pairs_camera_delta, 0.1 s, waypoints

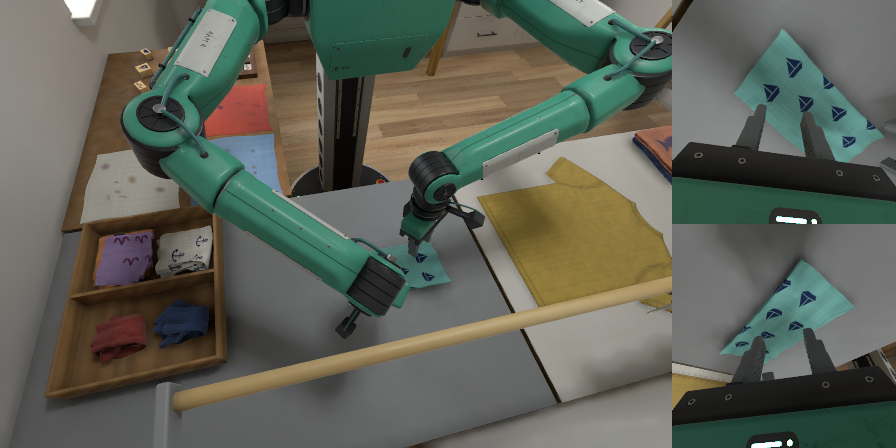R 88 122 663, 15 16 98, -90 -39 20, 46. L 192 46 718, 9 62 78, -68 61 -40, 42. Base. Camera 719, 3 -52 -85

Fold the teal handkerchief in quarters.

R: position x=-9 y=+4 z=+1 rotation rx=-0.3 ry=+3.4 rz=+5.2 | L: position x=+11 y=+6 z=-4 rotation rx=+3.0 ry=-5.8 rz=-3.4 | base forward=+0 left=+0 turn_left=+0.0
